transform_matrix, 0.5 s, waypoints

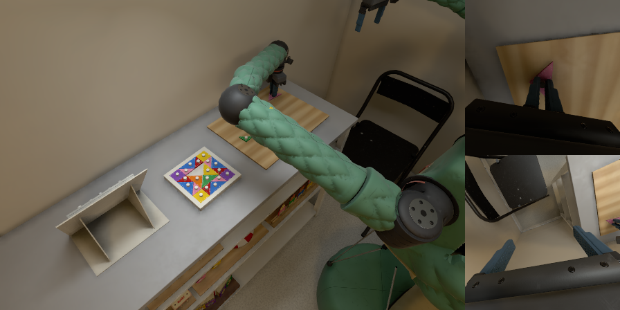R 698 -326 306, 0 0 -100, 0 100 0, 110. L 844 23 26, 0 0 -100, -99 17 0, 11. Camera 5 847 912, 54 -38 -75, -58 -81 -1
right matrix: -1.000 0.000 -0.002 0.698 0.000 1.000 0.000 -0.326 0.002 0.000 -1.000 0.306; gripper: 0.110
left matrix: -0.169 -0.986 -0.004 0.844 -0.986 0.169 -0.001 0.023 0.002 0.004 -1.000 0.026; gripper: 0.011

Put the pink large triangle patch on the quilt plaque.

right matrix: -1.000 0.000 -0.001 0.698 0.000 1.000 -0.001 -0.326 0.001 -0.001 -1.000 0.306
left matrix: -0.204 -0.979 -0.005 0.842 -0.979 0.204 0.000 0.030 0.001 0.005 -1.000 0.073; gripper: 0.008
